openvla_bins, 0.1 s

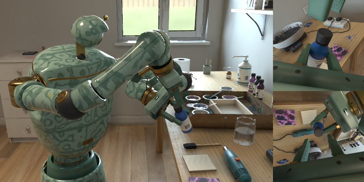R 125 19 835, 38 68 62, -33 -53 78, 47. L 156 88 893, 77 46 -44, -63 68 -38, 40. Camera 566, -1 -95 -31

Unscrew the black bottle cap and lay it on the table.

129 133 132 128 128 128 109 128 128 128 128 128 128 78
